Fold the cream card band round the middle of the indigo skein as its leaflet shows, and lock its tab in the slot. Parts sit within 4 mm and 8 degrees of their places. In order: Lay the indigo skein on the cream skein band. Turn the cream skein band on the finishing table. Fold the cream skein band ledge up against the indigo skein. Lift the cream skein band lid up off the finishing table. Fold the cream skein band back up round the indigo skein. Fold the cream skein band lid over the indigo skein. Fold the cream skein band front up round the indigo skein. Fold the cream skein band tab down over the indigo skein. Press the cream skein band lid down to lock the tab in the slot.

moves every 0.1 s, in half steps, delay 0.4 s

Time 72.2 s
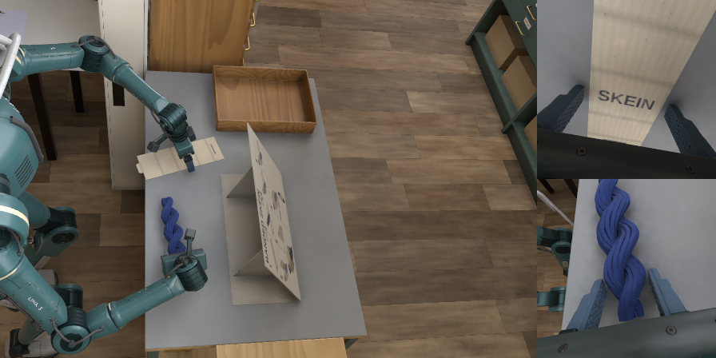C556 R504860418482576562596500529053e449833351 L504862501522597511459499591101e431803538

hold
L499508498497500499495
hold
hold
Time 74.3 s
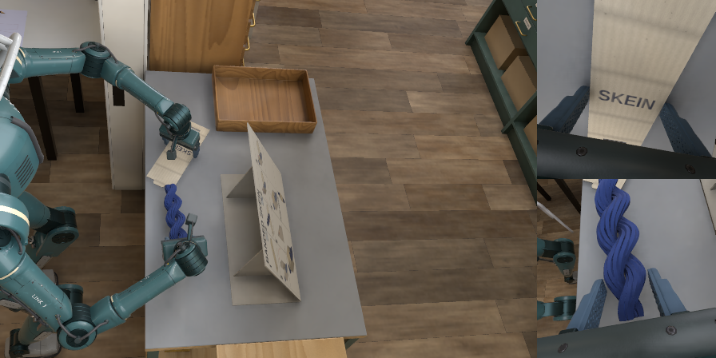C556 R504852424484577562597500524053e452832353 L500861507509597522407500536089e432806535

R500500506 L495500513500462500500
R500500506500502500500 L495500513500462500500
R500498506 L495500513500462500500
R499500507500502500500 L497500514501462502500
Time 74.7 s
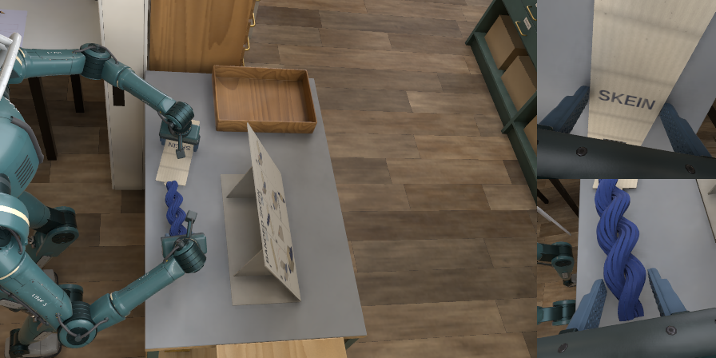C556 R504851427485577563597500523053e452833354 L498861509502597524400500509089e432807535

R499500507 L499500513501462502500
R499500509501502502500 L500500511500462500500
R499498509 L502500510499462498500
R499498509 L504500509500462500500e505508487
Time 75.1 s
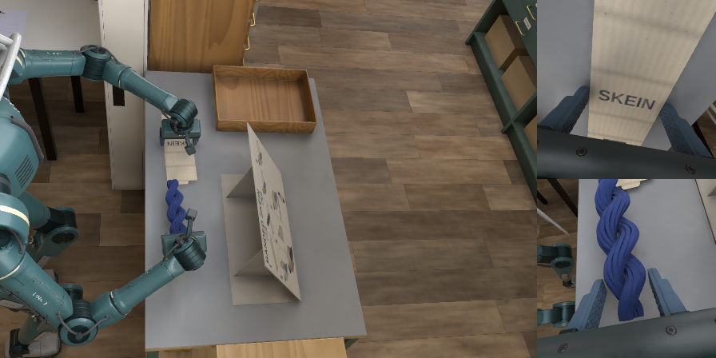C556 R504851428486577563598500522053e452833355 L497861512496597524402500481089e432807534

R500500506500502500500 L506500509500462500500
R500500506 L507502508500462500500
R499500507 L509500507500462500500
R499500509502502499500 L512500502500462500500
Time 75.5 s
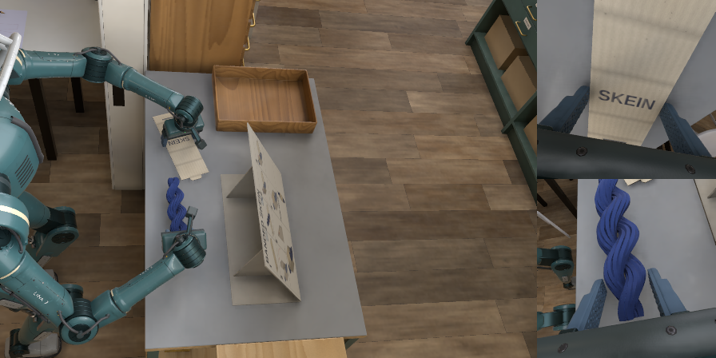C556 R504851430486577563598501521053e452833356 L497862515489597521411500454089e433808532

R501500508 L513498501500462500500
R499498509 L516498498500462500500
R499498509500502500500 L518500497500462500500
R500498511 L520502492500462500500
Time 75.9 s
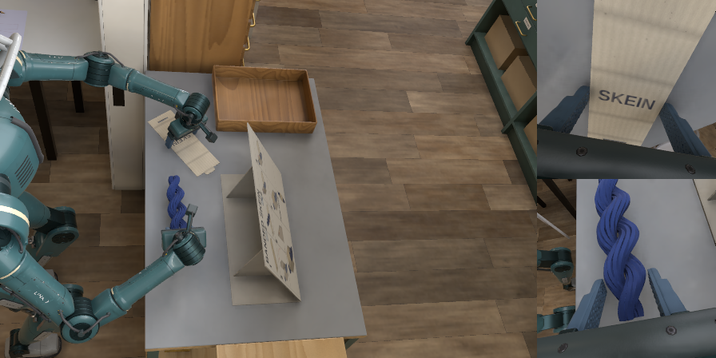C556 R503851431487577563598500520053e452834357 L499862516483597517427500431089e436808529

R500500511500502500500 L520500492500462500500
R500500511500502500500 L519498492500468500500
R498500512502504499500 L515500494500474500513
R499498513 L509500494500486500500
